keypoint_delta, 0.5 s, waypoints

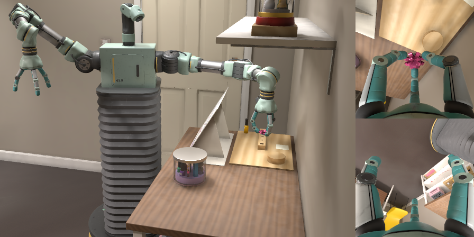R -629 401 1629, 0 100 0, 100 0 0, 142, tips 0 -82 147, 71 41 147, -71 41 147. L 383 571 1569, 0 100 0, 76 0 65, 39, tips 0 26 146, 23 -13 146, -26 -15 146. Base. Camera 730, 0 31 95, 100 -1 0

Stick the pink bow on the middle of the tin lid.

R500500500499500500499500500 L401500398491500490511501512t500490496i487507495m515509494 B500500500
